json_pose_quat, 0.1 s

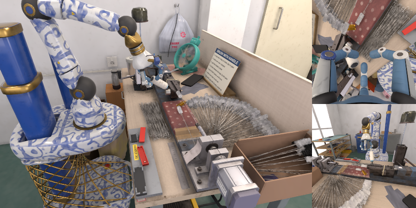R 365 -59 937, 37 5 -93, -93 -5 -37, 30, tips 0 -22 133, 20 12 133, -20 12 133. Camera 239 -818 1294, 15 84 -52, 98 -19 -1
{"arm": {"position": [0.365, -0.059, 0.937], "rotation": [0.147, -0.715, 0.673, -0.120], "gripper": 0.030, "thumb": [0.000, -0.022, 0.133], "index": [0.020, 0.012, 0.133], "middle": [-0.020, 0.012, 0.133]}}

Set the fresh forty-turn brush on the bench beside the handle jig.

{"arm": {"position": [0.397, -0.090, 0.929], "rotation": [0.118, -0.712, 0.684, -0.107], "gripper": 0.025, "thumb": [0.000, -0.017, 0.131], "index": [0.017, 0.010, 0.130], "middle": [-0.017, 0.010, 0.130]}}
